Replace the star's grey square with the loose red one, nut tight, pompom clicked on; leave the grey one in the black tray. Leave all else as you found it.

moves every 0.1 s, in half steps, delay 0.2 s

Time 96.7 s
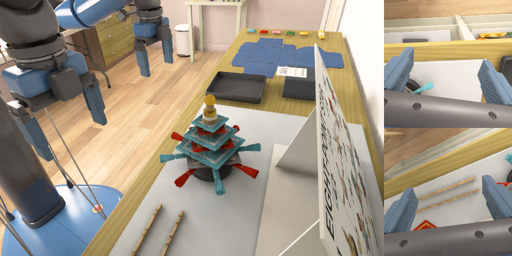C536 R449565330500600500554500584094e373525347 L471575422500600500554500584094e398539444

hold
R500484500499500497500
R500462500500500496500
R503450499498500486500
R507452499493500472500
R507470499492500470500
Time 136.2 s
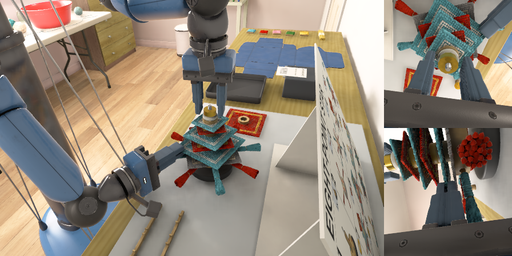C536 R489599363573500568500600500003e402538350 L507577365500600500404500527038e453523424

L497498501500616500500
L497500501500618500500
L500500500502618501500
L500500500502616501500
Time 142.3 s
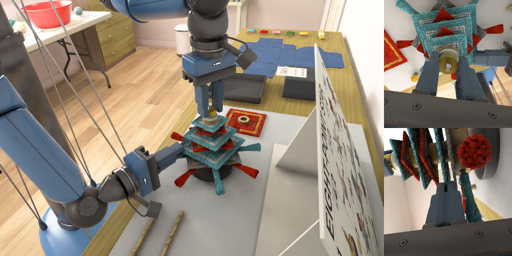C536 R489600362573500569500600500003e403538349 L507577365500600500416500446027e453523424

hold
hold
hold
hold
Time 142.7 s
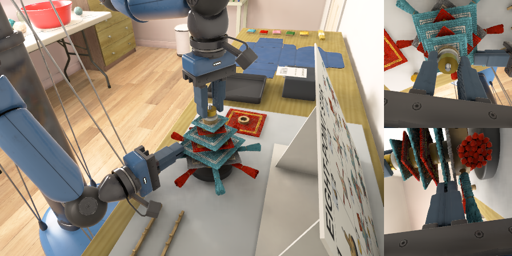C536 R489599363573500568500600500003e402538350 L507577365500600500416500446031e453523424

L498500499500508500500
L498500499500540500500
L500500500500574500500
L500500500500598500500
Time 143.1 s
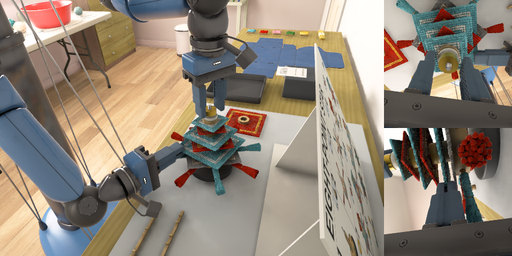C536 R489599363573500568500600500003e402538350 L507577365500600500415500447038e453523424

L500500500500610500500
L500500500500614500500
L500498500500616500500
L499498502500618500500
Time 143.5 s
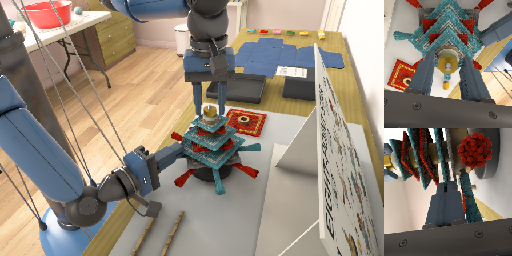C536 R489599363573500568500600500003e402538350 L507577365500600500401500515038e453523424

L499500502500612500500
L500500500500588500500
L500498500500562500462
L500498500500532500500
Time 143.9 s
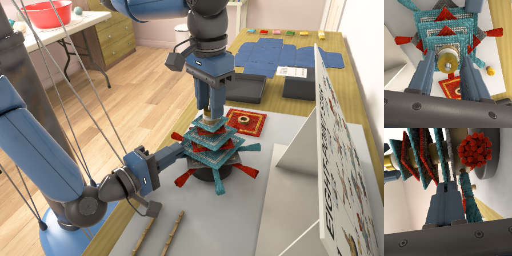C536 R489599363573500568500600500003e402538350 L507577365500600500449500586038e453523424

L500500500500510500500
hold
hold
hold
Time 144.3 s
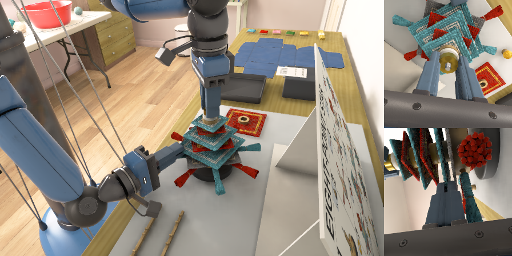C536 R489599363573500568500600500003e402538350 L507577365500600500475500597025e453523424

L498500499500494500500
L498500499500462500500
L498500499500426500500
L500500500500400500500
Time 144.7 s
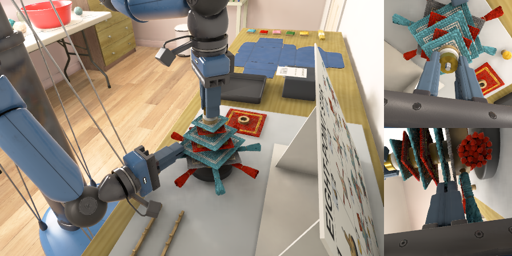C536 R489599363573500568500600500003e402538350 L507577365500600500474500596025e453523424

L500500500500388500500
L500498500500384500500
L500496500500384500500
L500494500500384500500
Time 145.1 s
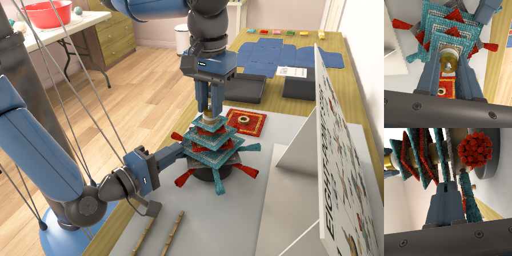C536 R489599363573500568500600500003e402538350 L507577365500600500412500547025e453523424

L500492500500388500500
L500492500500410500500
L500490500500438500500
L500490500500468500500
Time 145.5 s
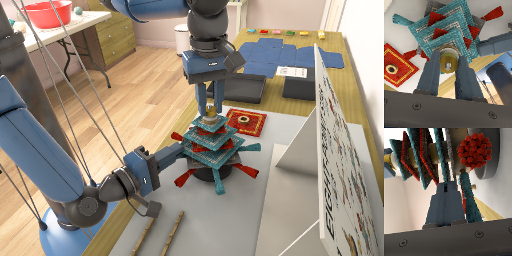C536 R489599363573500568500600500003e402538350 L506577365500600500406500466025e453523424

hold
hold
L500494500500500500500
L500498500500500500513
L500500500
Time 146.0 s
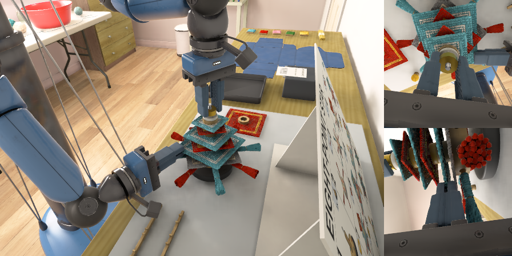C536 R489599363573500568500600500003e402538350 L506577365500600500415500447025e453523424

hold
hold
hold
hold
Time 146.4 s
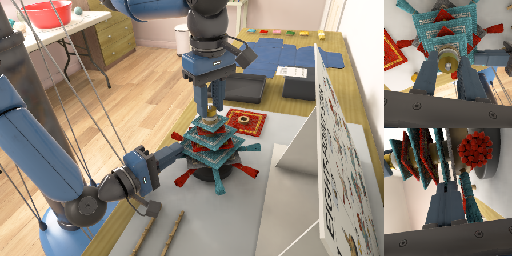C536 R489599363573500568500600500003e402538350 L507576365500600500415500447038e453523424

L497500501500506500500
L497500501500538500500
L500500500500574500500
L500500500500600500500
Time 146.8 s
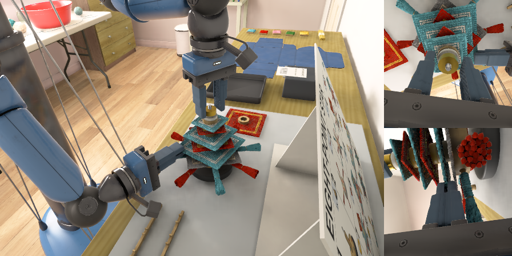C536 R489599363573500568500600500003e403538350 L507577365500600500414500448038e453523424

L500500500500612500500
L500500500500616500500
L500498500500616500500
L499498502500616500500
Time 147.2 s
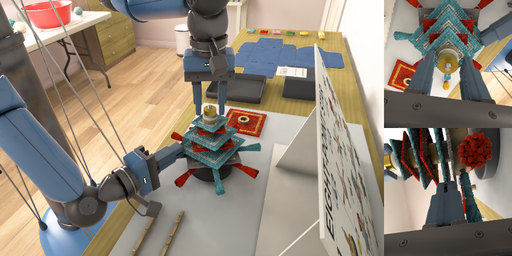C536 R489599363573500568500600500003e402538350 L507577365500600500401500516038e453523424

L499498502500618500500
L500500500500618500500
L500500500500612500500
L500500500500590500500
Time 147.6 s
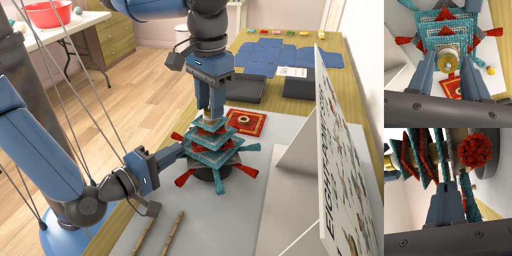C536 R489599363573500568500600500003e402538350 L507577365500600500450500587038e453523424

L500500500502562501462
L498498499502532501500
L498498499500510500500
hold
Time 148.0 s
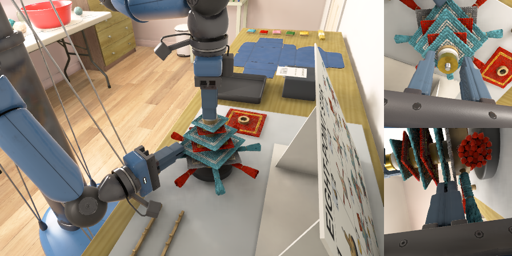C536 R489599363573500568500600500003e402538350 L507577365500600500511500599038e453523424

hold
hold
L500500500500494500500
L500498500500462500500
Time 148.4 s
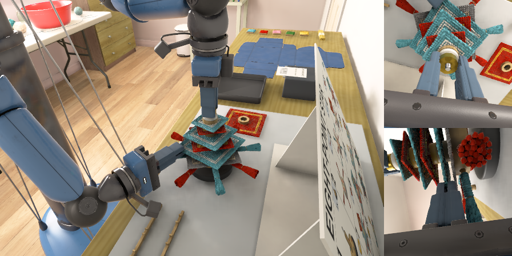C536 R489599363573500568500600500003e402538350 L506577365500600500521500598025e453523424

L500498500500424500500
L500498500500400500500
L500498500500390500500
L500498500500384500500
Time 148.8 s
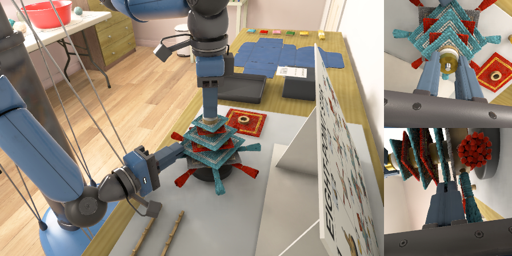C536 R489599363573500568500600500003e402538350 L506577365500600500491500600025e453523424

L500498500500382500500
L500498500500384500500
L499496502500384500500
L499496502501382498500
